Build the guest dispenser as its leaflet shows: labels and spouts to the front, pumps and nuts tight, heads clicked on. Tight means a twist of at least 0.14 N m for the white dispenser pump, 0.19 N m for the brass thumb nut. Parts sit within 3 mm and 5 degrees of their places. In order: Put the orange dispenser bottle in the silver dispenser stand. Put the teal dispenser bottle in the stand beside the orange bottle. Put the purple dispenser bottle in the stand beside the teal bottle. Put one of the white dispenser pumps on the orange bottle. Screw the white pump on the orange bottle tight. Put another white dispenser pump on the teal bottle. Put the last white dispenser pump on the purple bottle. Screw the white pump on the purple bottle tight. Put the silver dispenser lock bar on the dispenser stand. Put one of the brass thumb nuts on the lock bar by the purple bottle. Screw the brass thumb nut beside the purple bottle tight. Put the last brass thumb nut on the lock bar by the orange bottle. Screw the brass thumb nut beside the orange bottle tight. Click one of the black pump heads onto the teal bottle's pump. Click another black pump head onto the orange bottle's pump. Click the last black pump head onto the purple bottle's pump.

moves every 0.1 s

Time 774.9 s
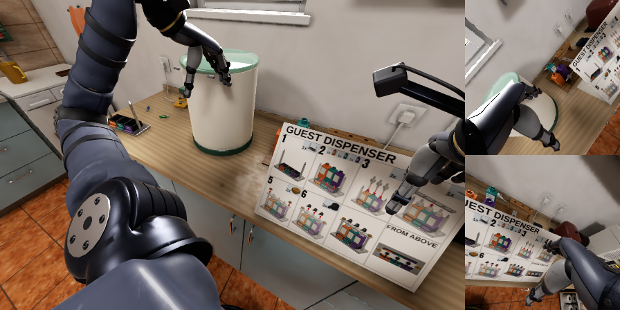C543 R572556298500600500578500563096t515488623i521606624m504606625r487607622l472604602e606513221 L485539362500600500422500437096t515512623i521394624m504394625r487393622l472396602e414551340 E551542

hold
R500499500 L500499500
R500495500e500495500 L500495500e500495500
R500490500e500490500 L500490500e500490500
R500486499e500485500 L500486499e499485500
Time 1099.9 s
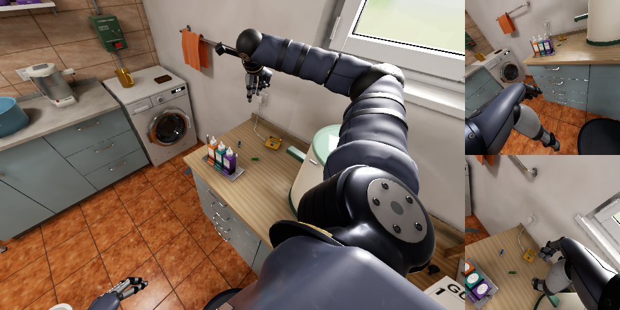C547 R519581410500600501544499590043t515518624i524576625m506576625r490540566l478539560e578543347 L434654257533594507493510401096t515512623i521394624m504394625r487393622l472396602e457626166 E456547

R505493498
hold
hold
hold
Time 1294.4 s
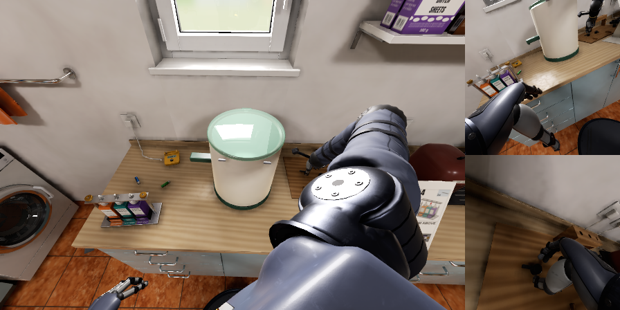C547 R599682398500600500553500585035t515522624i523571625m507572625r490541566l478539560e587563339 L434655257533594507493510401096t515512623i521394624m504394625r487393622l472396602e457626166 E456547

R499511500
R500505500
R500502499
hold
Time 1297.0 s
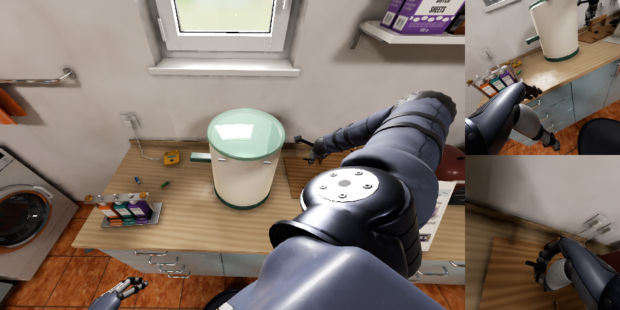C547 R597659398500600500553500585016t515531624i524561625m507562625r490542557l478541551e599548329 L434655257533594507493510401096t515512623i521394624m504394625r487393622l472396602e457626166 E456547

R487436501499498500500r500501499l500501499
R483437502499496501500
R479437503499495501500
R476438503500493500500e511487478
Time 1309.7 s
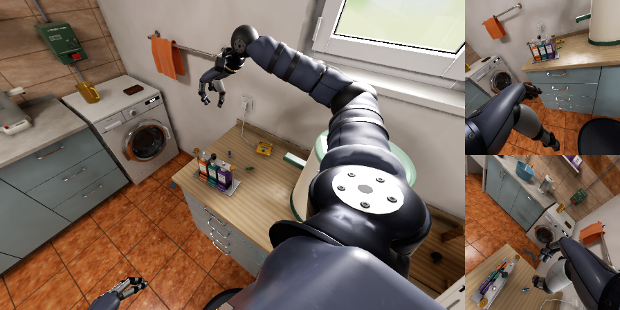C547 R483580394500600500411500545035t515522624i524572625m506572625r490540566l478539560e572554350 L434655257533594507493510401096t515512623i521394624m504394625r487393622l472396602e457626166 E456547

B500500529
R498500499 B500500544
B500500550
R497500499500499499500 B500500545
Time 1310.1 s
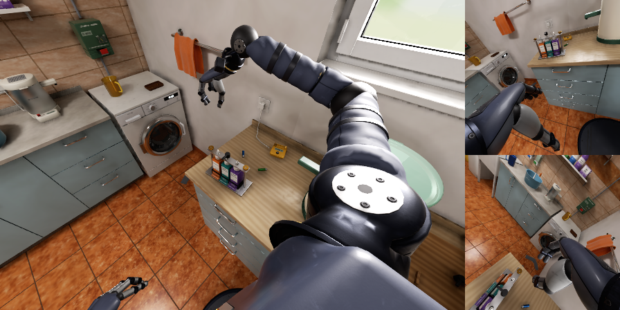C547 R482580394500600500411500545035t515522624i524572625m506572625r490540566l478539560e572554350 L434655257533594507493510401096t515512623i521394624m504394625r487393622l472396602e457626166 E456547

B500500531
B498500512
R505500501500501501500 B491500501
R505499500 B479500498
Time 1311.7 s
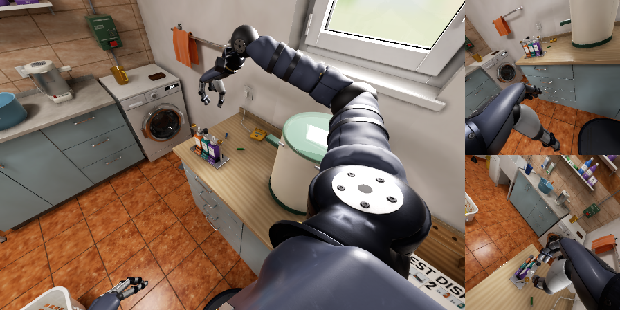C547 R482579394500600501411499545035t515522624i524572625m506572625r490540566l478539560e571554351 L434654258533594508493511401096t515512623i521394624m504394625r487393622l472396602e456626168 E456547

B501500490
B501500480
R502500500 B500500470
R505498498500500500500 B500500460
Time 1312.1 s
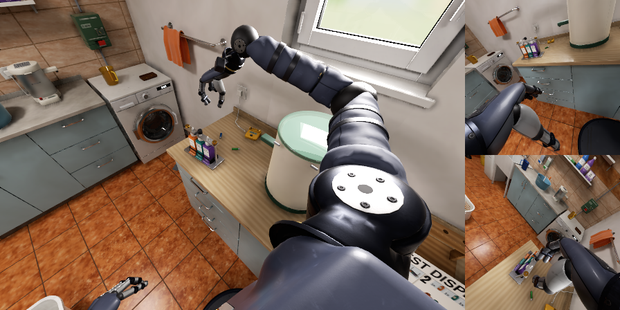C547 R483580394500600500411500545035t515522624i524572625m506572625r490540566l478539560e576554348 L435655257533594507493510401096t515512623i521394624m504394625r487393622l472396602e458626166 E456547

L503499499 B500500452
R501500500 B500500444
B500500438
B500500432
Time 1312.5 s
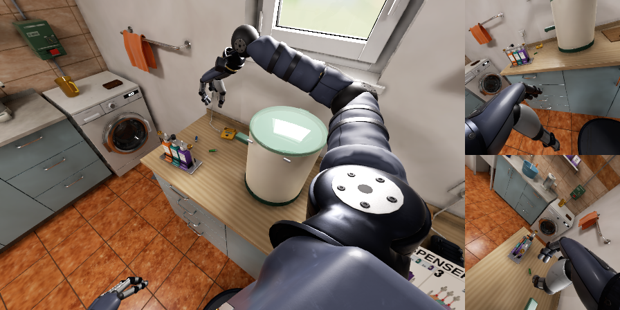C547 R483580394500600500411500545035t515522624i524572625m506572625r490540566l478539560e573554350 L434655257533594507493510401096t515512623i521394624m504394625r487393622l472396602e457626166 E456547

R501500500 B500500427
R503499499 B500500424
B500500422
B500500420
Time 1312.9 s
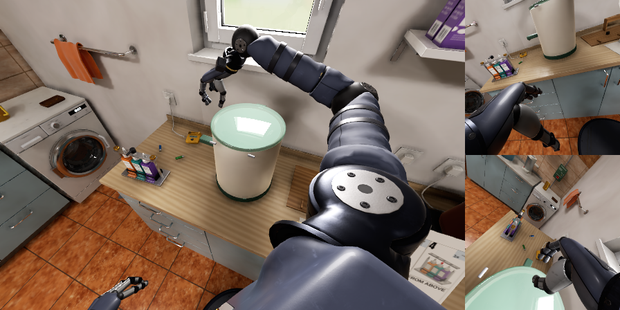C547 R483580394500600500411500545035t515522624i524572625m506572625r490540566l478539560e573554349 L434655258533594507493510401096t515512623i521394624m504394625r487393622l472396602e457626166 E456547

L500500500 B500500420
B500500422
L500500500 B500500425
B500500428
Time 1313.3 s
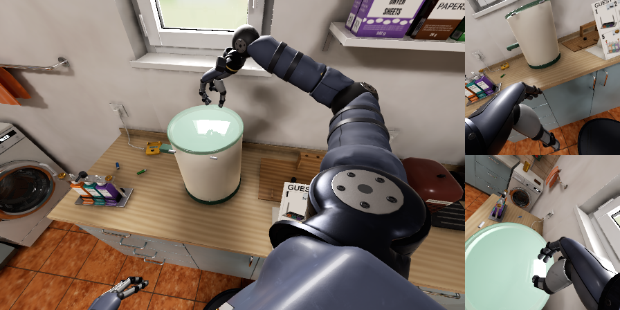C547 R483580394500600500411500545035t515522624i524572625m506572625r490540566l478539560e577554347 L434655258533594507493510401096t515512623i521394624m504394625r487393622l472396602e456626168 E456547

B500500433
B500500440
B500500448
R498500499 L499500499 B500500455
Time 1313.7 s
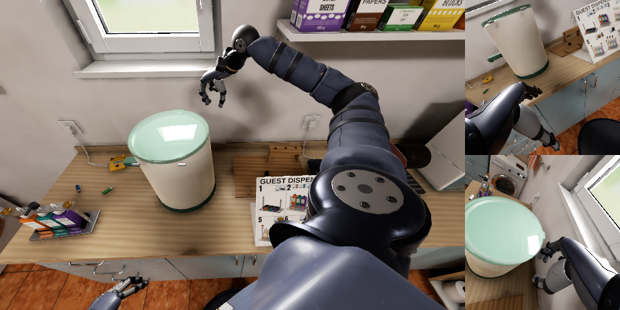C547 R483580394500600500411500545035t515522624i524572625m506572625r490540566l478539560e573554349 L434655258533594507493510401096t515512623i521394624m504394625r487393622l472396602e457626166 E456547

B500500464
B500500473
B500500483
R498499500 L499500499
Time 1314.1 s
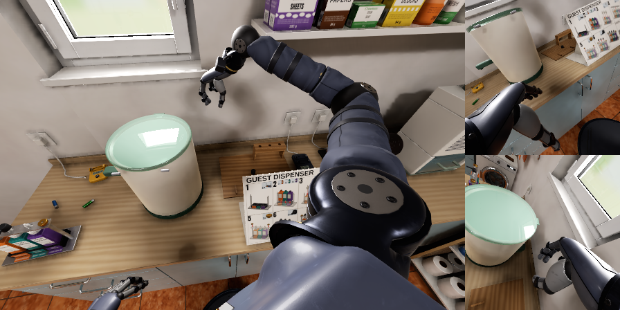C547 R483580394500600500411500545035t515522624i524572625m506572625r490540566l478539560e573554349 L434655258533594507493510401096t515512623i521394624m504394625r487393622l472396602e457626167 E456547

hold
R498500499 L499500499
R499500499
hold
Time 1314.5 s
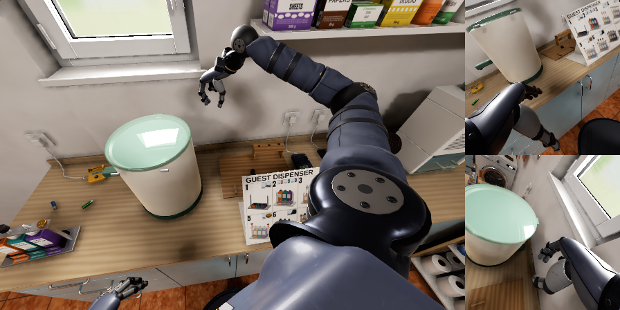C547 R483580394500600500411500545035t515522624i524572625m506572625r490540566l478539560e573554350 L434655257533594507493510401096t515512623i521394624m504394625r487393622l472396602e457626166 E456547

hold
R504507502
R508515504499499500500
R513527507498498500500
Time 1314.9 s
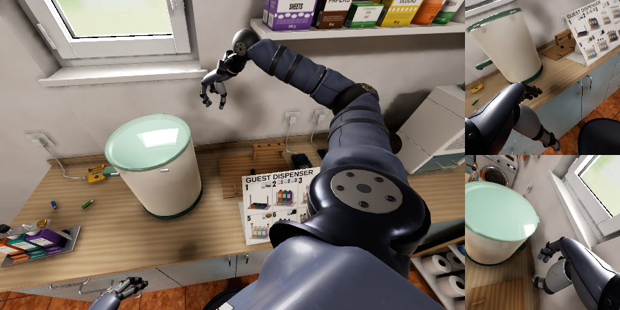C547 R484583395500600500410501545035t515522624i524572625m506572625r490540566l478539560e574555349 L434655257533594507493510401096t515512623i521394624m504394625r487393622l472396602e457626166 E456547

R518537509498498500500
R523548509498498500500
R526556509499497501500
R529561508499497501500
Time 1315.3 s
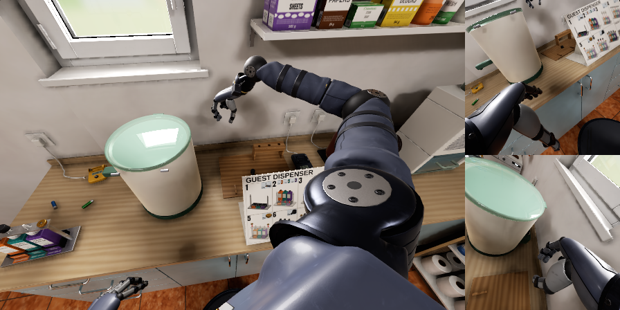C547 R494603398500600497409501541035t515522624i524572625m506572625r490540566l478539560e580557345 L434655257533594507493510401096t515512623i521394624m504394625r487393622l472396602e457626166 E456547

R530562507499497500500
R530562505500497500500
R529562503500497500500
R530562502501497500500
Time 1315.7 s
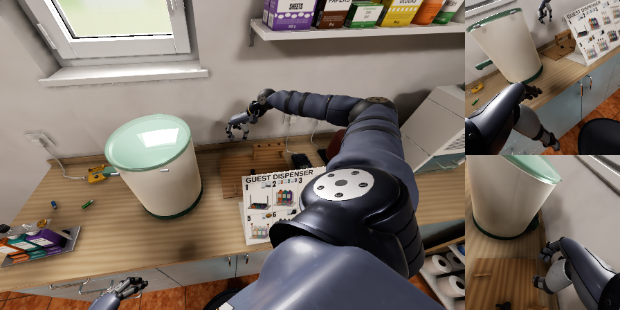C547 R507631401500600496407502537035t515522624i524572625m506572625r490540566l478539560e584561343 L434655257533594507493510401096t515512623i521394624m504394625r487393622l472396602e457626166 E456547

R530563501
R530562499502498500500e496516500
R529560497502497500500
R525553497502497500500
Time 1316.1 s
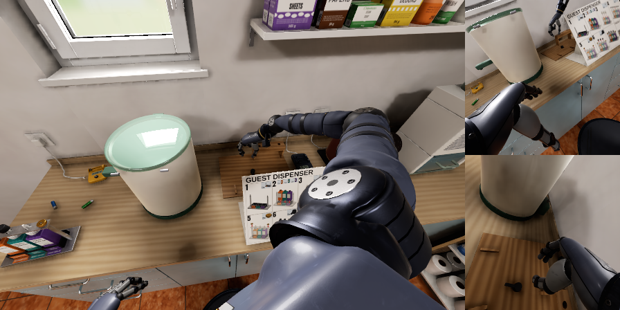C547 R518654401500600498406501534035t515522624i524572625m506572625r490540566l478539560e582568342 L434655257533594507493510401096t515512623i521394624m504394625r487393622l472396602e457626166 E456547

R521545496502498500500
R515533497
R509523498
R503512499501500500500
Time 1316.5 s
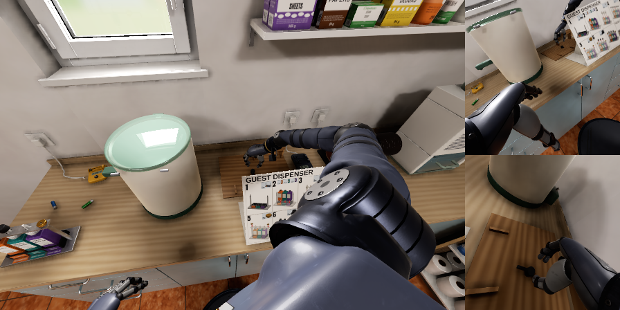C547 R527673400500600499405500532035t515522624i524572625m506572625r490540566l478539560e580577340 L434654257533594507493510401096t515512623i521394624m504394625r487393622l472396602e457626166 E456547

hold
R500500500
hold
hold
hold
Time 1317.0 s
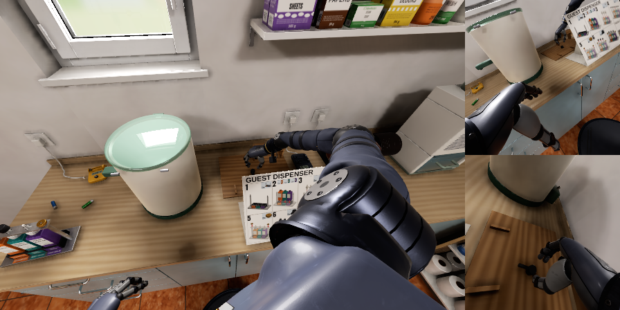C547 R527674400500600500405500532035t515522624i524572625m506572625r490540566l478539560e580578340 L434655257533594507493510401096t515512623i521394624m504394625r487393622l472396602e457626166 E456547

hold
R500505499500498500500
R500512498500496500500
R500517498500495500500
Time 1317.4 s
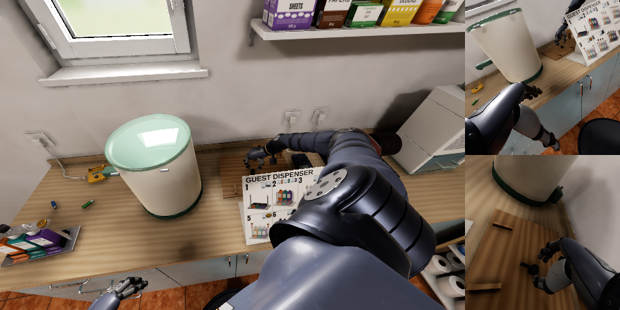C547 R527678399499600500404500528035t515522624i524572625m506572625r490540566l478539560e578580340 L434655257533594507493510401096t515512623i521394624m504394625r487393622l472396602e457626166 E456547

R499519499500495499500
R499516499500497499500
R500511500
R501506500
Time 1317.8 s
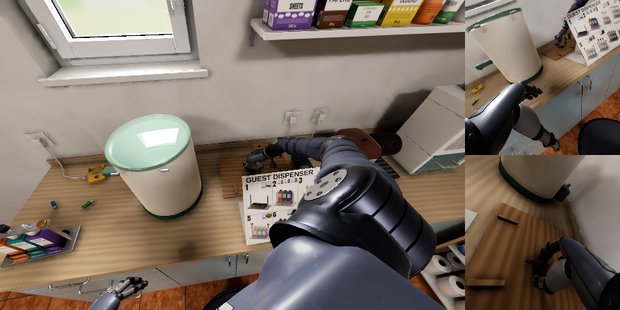C547 R527684399500600500403500524035t515522624i524572625m506572625r490540566l478539560e574587339 L434655257533594507493510401096t515512623i521394624m504394625r487393622l472396602e457626166 E456547

R500502499
hold
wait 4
R500499500
R501499501
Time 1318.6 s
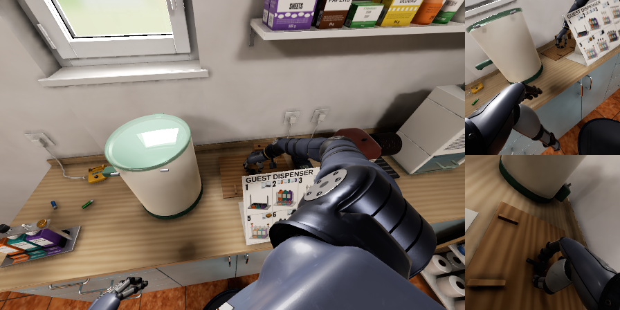C547 R527684399500600500403500525035t515522624i524572625m506572625r490540566l478539560e574587339 L434655257533594507493510401096t515512623i521394624m504394625r487393622l472396602e457626166 E456547

hold
hold
hold
Rt500508500i500492500m500492500
Rt500512500i500488500m500488500
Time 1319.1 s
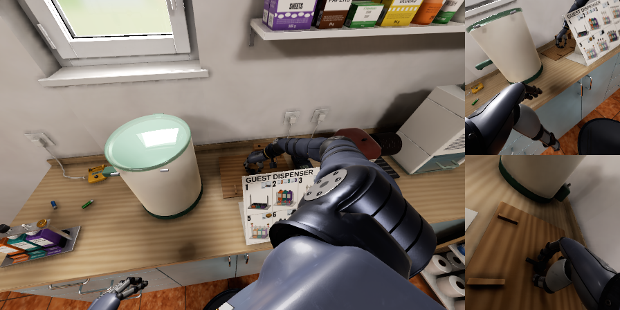C547 R527684399500600500403500525027t515526624i524567626m506568625r490540566l478539560e573587339 L434655257533594507493510401096t515512623i521394624m504394625r487393622l472396602e457626166 E456547

Rt500506500i500494500m500495500
Rt500506499i500497499m500498499r500500499l500500499
Rt501512496i499495498m500496498r500500497l501500497
Rt502519494i499491497m499492497
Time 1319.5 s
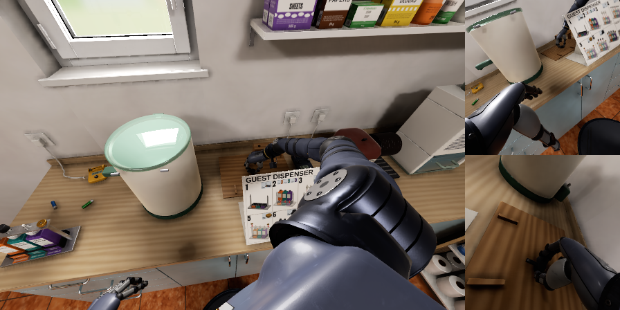C547 R527684399500600500403500525017t515532624i524563625m507564625r490540564l479539558e573587339 L434655257533594507493510401096t515512623i521394624m504394625r487393622l472396602e457626166 E456547

Rt502517494m499492497r500500497l501501497
Rt501517495i498490497m499490497r500500497l501500498
Rl500500498
Ri498490497r500500497l500500498
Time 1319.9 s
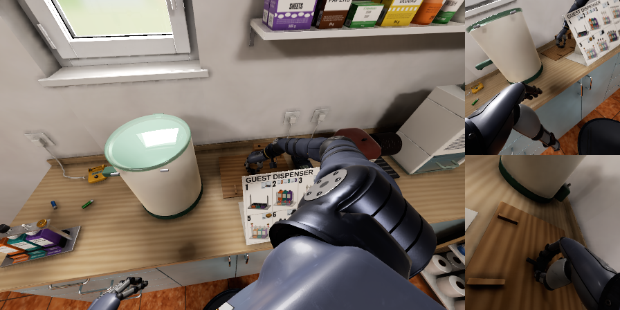C547 R527684399500600500403500525016t515532624i523563625m505563625r490540561l479539555e573587339 L434655257533594507493510401096t515512623i521394624m504394625r487393622l472396602e457626166 E456547

Rl500500498
R499494500t502518494r500501497l500501498
R499483500
R495472501
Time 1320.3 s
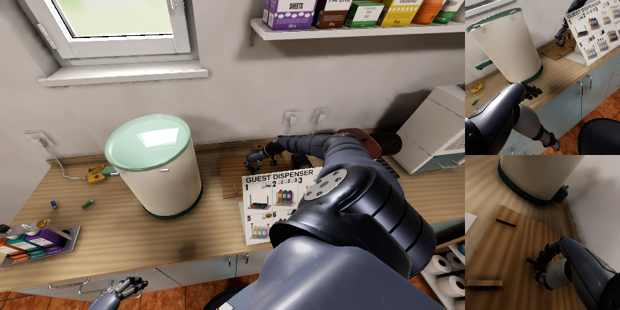C547 R527681399500600500403500525016t515532624i523563625m505563625r490541558l479540553e576584339 L434655257533594507493510401096t515512623i521394624m504394625r487393622l472396602e457626166 E456547

R488464503t501518494r499501499l500501499e510473507
R480456505
R474448507
R470444507r500501499l500501499
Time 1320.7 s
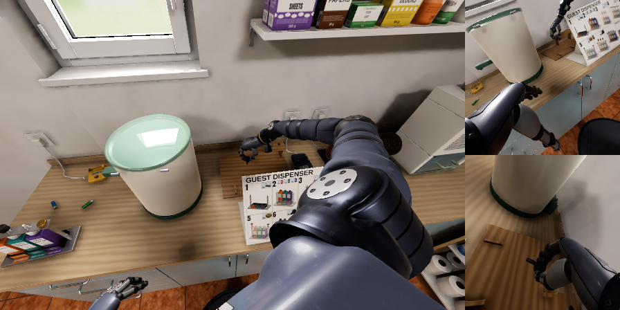C547 R517659402501600500403500525016t515532624i523562625m505563625r490542557l478541552e579572342 L434655257533594507493510401096t515512623i521394624m504394625r487393622l472396602e457626166 E456547

R469442507499500501500
R468442506
R468441505
R468442504
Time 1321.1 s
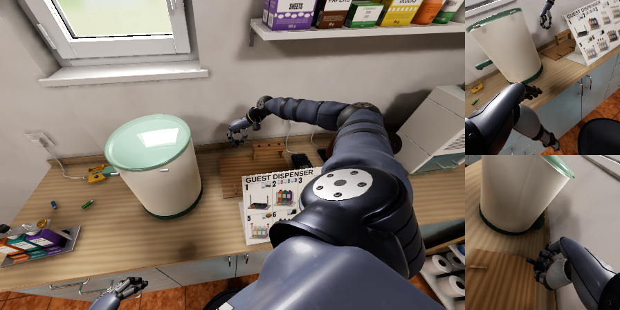C547 R503633404500600500403500525016t515532624i523562625m505563625r490542556l478542551e579565345 L434655257533594507493510401096t515512623i521394624m504394625r487393622l472396602e457626166 E456547

R467442504e488489509
R466442503e485490510
R466442502e482491511
R466443500
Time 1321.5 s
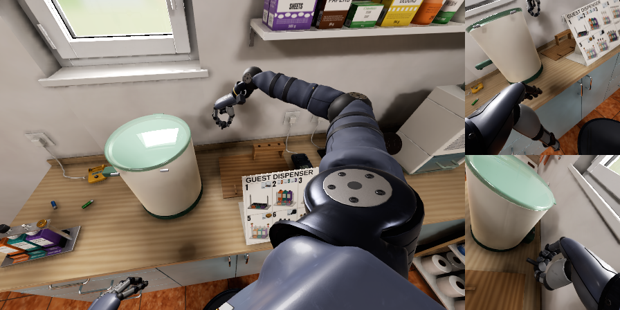C547 R489608405500600499403500525016t515532624i523562625m505563625r490542556l478542551e573560349 L434655257533594507493510401096t515512623i521394624m504394625r487393622l472396602e457626166 E456547

R467442500
R470447499
R473453498501500500500
R478462498
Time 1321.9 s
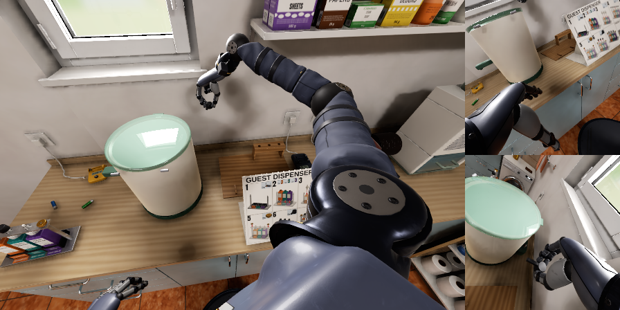C547 R478588405500600500403500525016t515532624i523562625m505563625r490542556l478542551e562556354 L434655257533594507493510401096t515512623i521394624m504394625r487393622l472396602e457626166 E456547

R484472498
R490483498
R496493499
hold
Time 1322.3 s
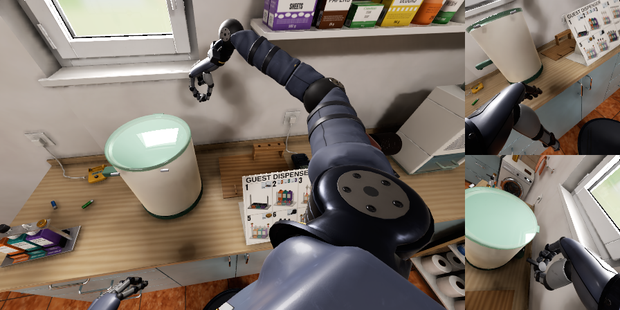C547 R473579404500600500403500525016t515532624i523562625m505563625r490542556l478542551e557554355 L434655257533594507493510401096t515512623i521394624m504394625r487393622l472396602e457626166 E456547

hold
R500500500t500517494m501491496r500501499
B500500502
B500500509
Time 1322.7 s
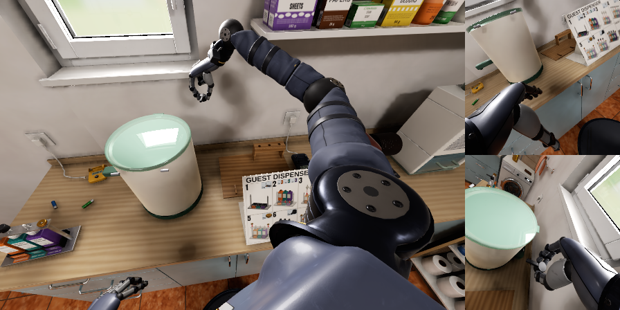C547 R473580404500600500403500525016t514531624i524562625m507563625r490543556l478542551e557554355 L434655257533594507493510401096t515512623i521394624m504394625r487393622l472396602e457626166 E456547

B500500519
B500500529
R498500499 L499500499 B500500538
R497500499 B500500547
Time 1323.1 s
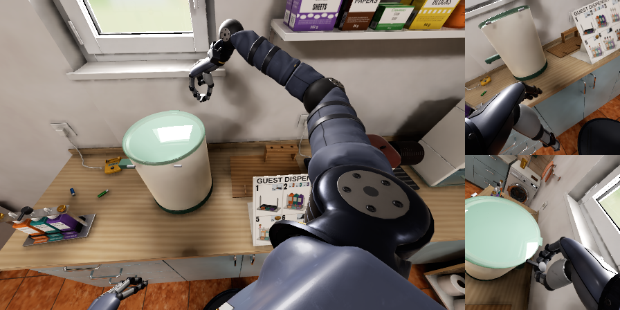C547 R472580404500600500403500524016t514531624i524562625m507563625r490543555l478542551e559554354 L434654257533594507493510401096t515512623i521394624m504394625r487393622l472396602e456626167 E456547

R498500499500499499500 L499500499 B500500555
B500500562
R499499499 B500500568
B500500573
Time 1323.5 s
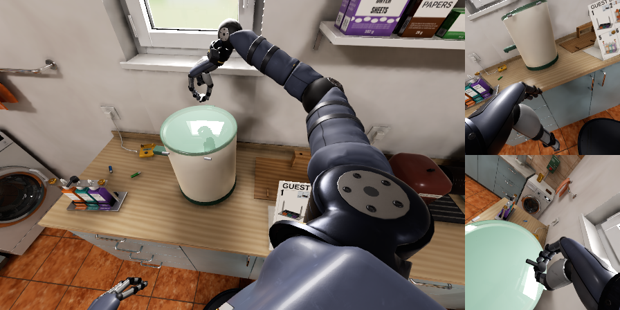C547 R472580404500600500403500524016t514531624i524562625m507563625r490543555l478542551e560554354 L434654257533594507493510401096t515512623i521394624m504394625r487393622l472396602e455626167 E456547

Rt502518494i499492498 L500500499 B500500576
R499500500 B500500578
B500500580
B500500580
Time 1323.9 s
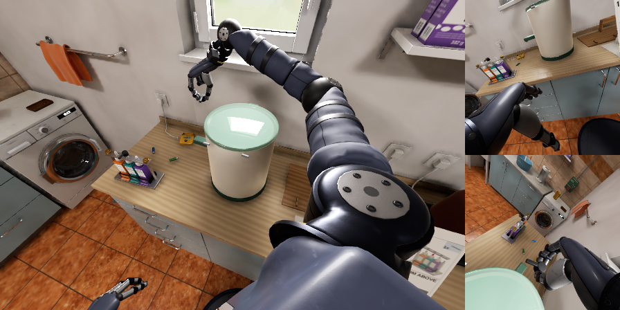C547 R472580404500600500403500524016t514531624i524562625m507563625r490543555l478542551e560554354 L434654257533594507493510401096t515512623i521394624m504394625r487393622l472396602e455626167 E456547

B500500578
B500500576
B500500572
B500500567
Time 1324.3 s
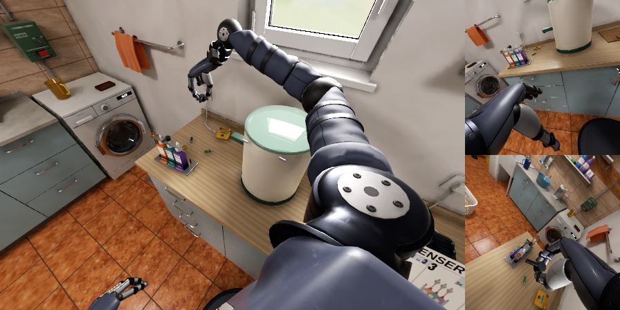C547 R472580404501600500403501524016t514531624i524562625m507563625r490543555l478542551e556554356 L434655257533594507493510401096t515512623i521394624m504394625r487393622l472396602e457626166 E456547

B500500560
B500500554
R502500500 B500500546
B500500537
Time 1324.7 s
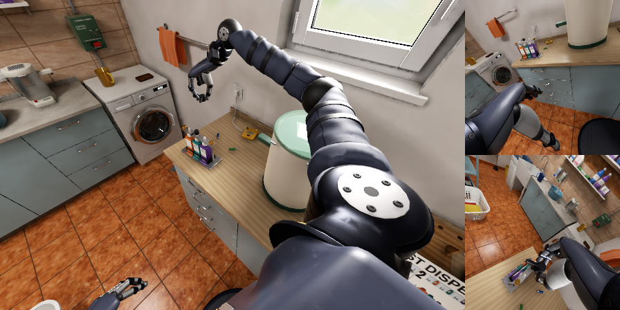C547 R472580404501600500403501524016t514531624i524562625m507563625r490543555l478542551e556554356 L434655257533594507493510401096t515512623i521394624m504394625r487393622l472396602e457626166 E456547

Rt503518494i498492497m499491496 B500500527
R502499500 B500500518
R503500500500501501500 L501500501 B500500508
B507500502
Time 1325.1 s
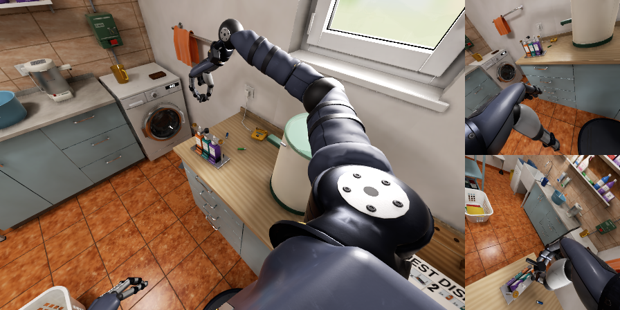C547 R473580404500600500403500525016t516531624i523562625m506563625r490543555l478542551e557554356 L434655257533594507493510401096t515512623i521394624m504394625r487393622l472396602e457626166 E456547

B521500499
B536500499
R493504506 B547500499
B551500500
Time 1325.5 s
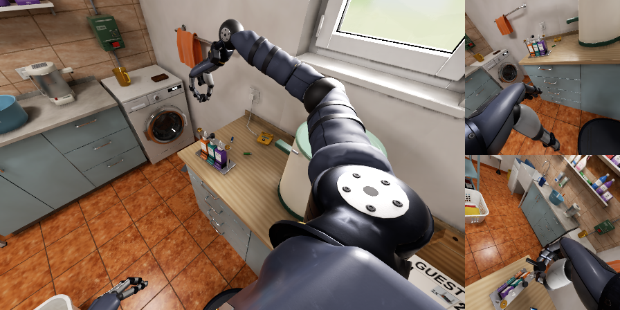C547 R472579404500600500403499525016t516531624i523562625m506563625r490543555l478542551e559554354 L434654257533594507493510401096t515512623i521394624m504394625r487393622l472396602e459626164 E456547

B547500500
B536500500
B520500499
hold
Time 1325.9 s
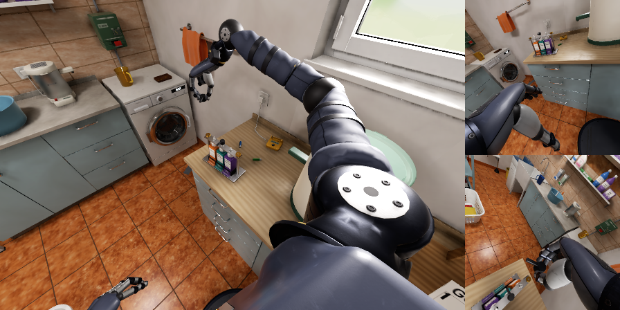C548 R473580404500600499403500524016t516531624i523562625m506563625r490543555l478542551e558554353 L435655257534594507493510401096t515512623i521394624m504394625r487393622l472396602e459626164 E456547

hold
hold
hold
hold
